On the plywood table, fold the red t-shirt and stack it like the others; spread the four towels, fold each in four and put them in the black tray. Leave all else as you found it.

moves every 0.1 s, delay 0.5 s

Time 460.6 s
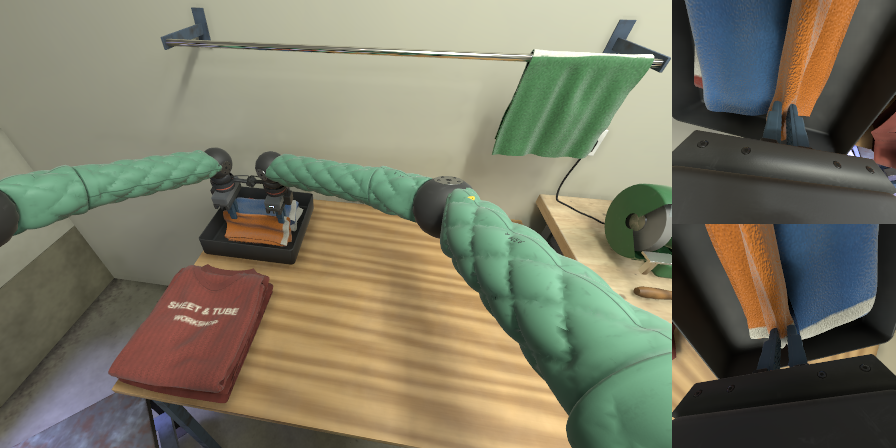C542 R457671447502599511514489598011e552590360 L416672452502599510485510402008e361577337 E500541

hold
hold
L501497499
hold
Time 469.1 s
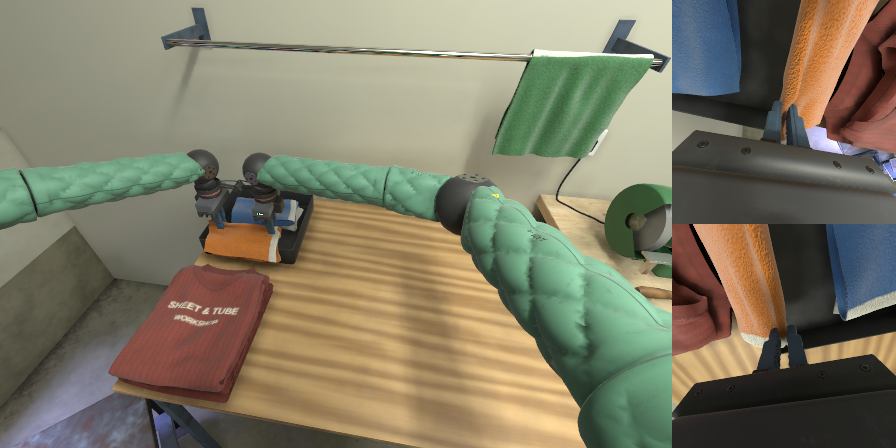C542 R453662425501600503515497599011e563589361 L413663431500600504485504401008e346570326 E500541

R503514510 L502513510
R503514510 L503514510
R503513511 L502514510
R502512511e476506495 L502511509
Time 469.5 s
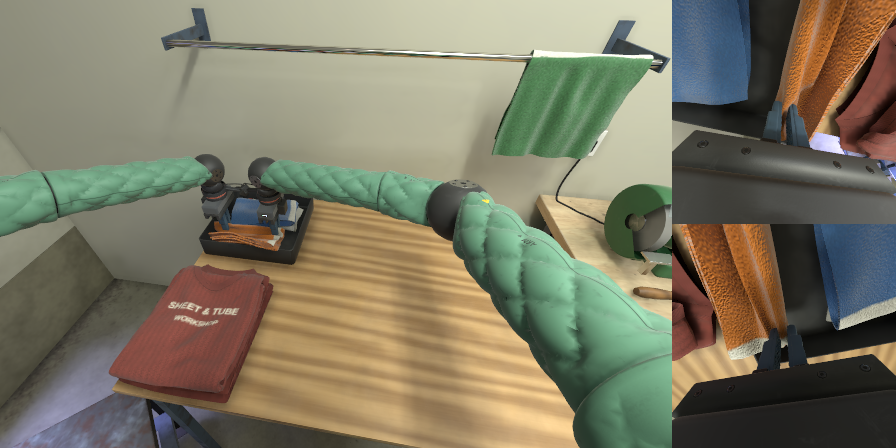C542 R454669431501600503515497599011e560592360 L414670436500600504485504401008e351573330 E500541

R502506506 L502505505
hold
hold
R501498498
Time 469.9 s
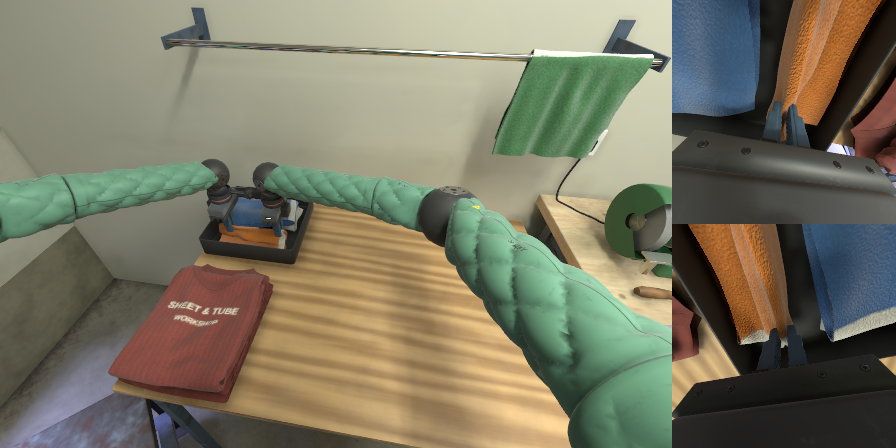C542 R455676436501600503515497599011e555595359 L414677441500600504485504401008e356577333 E500541

hold
R501499500 L501499500
R501500503499500501500 L502501502498500500500
R502502506498500501500 L502503505497500500500
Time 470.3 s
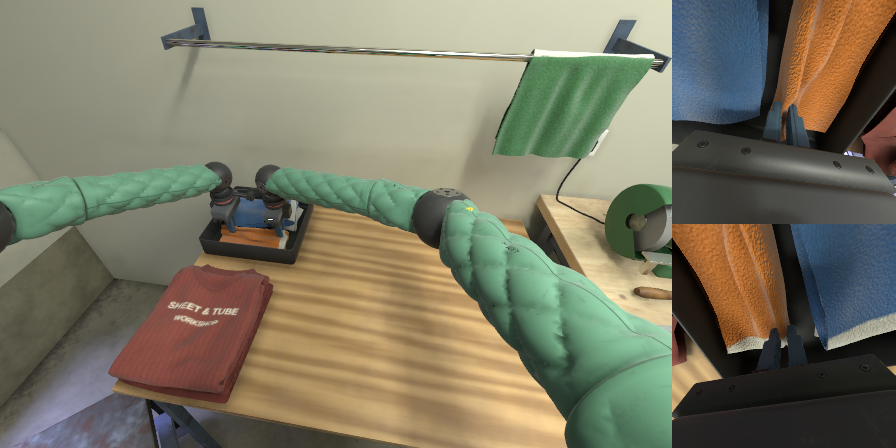C542 R455678437501600503515497599011e554595359 L415679443500600505485505401008e358578334 E500541

R503503509498500501500 L503503507497500501500
R503503509 L503502506497500501500
R503503508499500500500 L502502505
R502502506 L501502505
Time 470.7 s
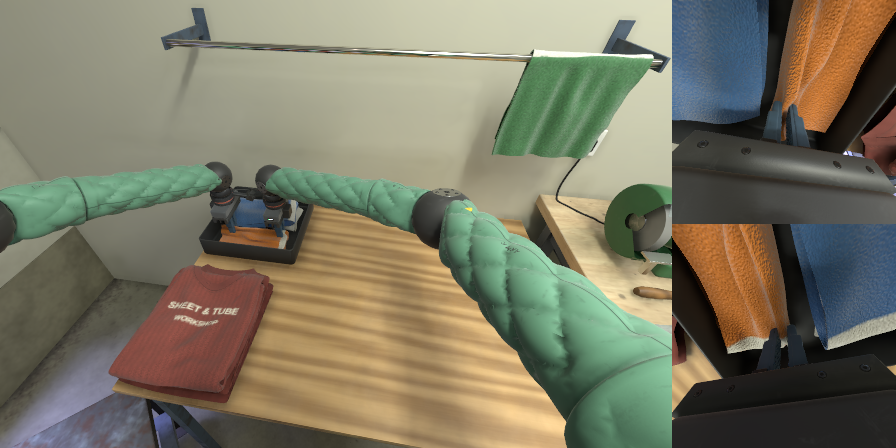C542 R455679439500600502515498599011e553595359 L415679444500600503485503401008e359579335 E500541

R501500503 L501500503
R502499500501500500500
hold
hold
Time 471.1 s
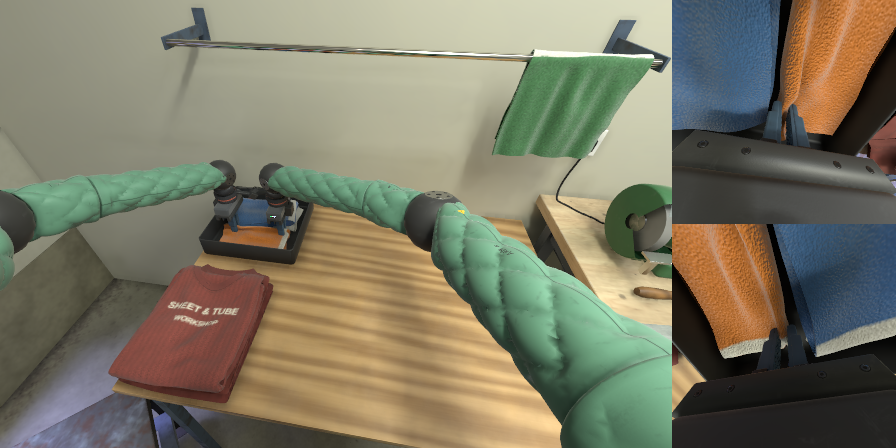C542 R456681443500600500515501599011e548596358 L416681447500600499485499401008e363580338 E500541

hold
hold
R501498500500500500510 L500499499500500500510
R501498500500500500506 L500500499501500500506
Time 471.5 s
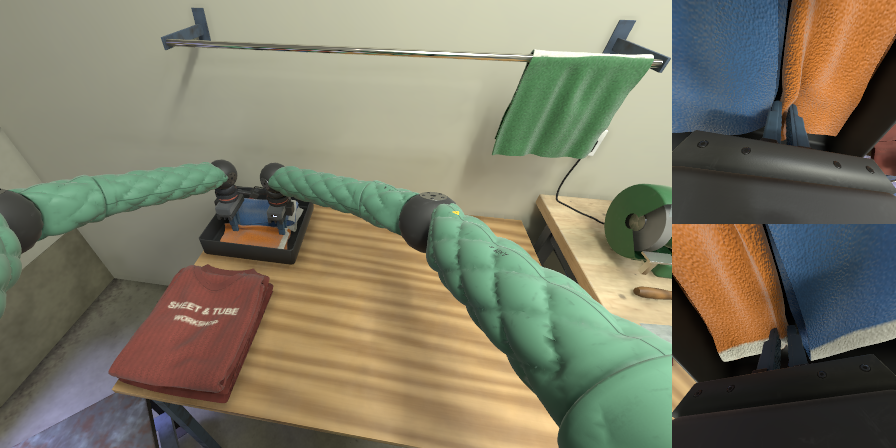C542 R456681444500600500515500599011e548596358 L416681448500600500485500401008e365581339 E500541

hold
L500498498500500500504
R501497499500500500505
L501497498
hold
